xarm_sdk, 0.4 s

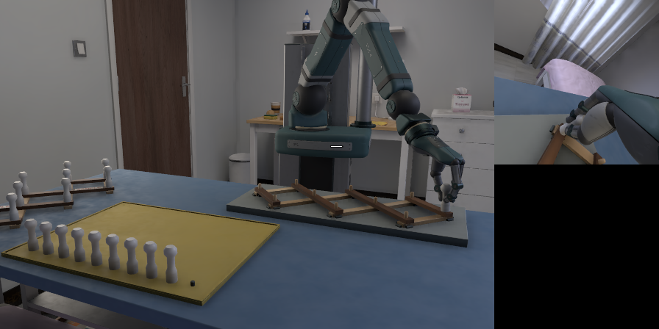R 514 385 851, 11 9 -99, 77 62 15, 3, tips 16 34 124, 24 51 126, 6 54 124. Base. Camera 1502 242 1127, -93 -30 -22, -31 95 -1
arm.set_servo_cartesian([514.3, 385.2, 851.2, 171.6, 0.0, 128.8])
arm.set_gripper_position(27)
arm.move_thumb(15.8, 34.3, 124.0)
arm.move_index(23.8, 50.9, 125.8)
arm.move_middle(6.2, 53.9, 124.2)
base.move(0.0, 0.0, 0.0)

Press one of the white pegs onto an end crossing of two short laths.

arm.set_servo_cartesian([513.3, 385.3, 834.3, 172.0, -0.1, 128.7])
arm.set_gripper_position(0)
arm.move_thumb(16.2, 46.9, 120.1)
arm.move_index(21.8, 43.1, 122.9)
arm.move_middle(6.2, 48.1, 122.3)
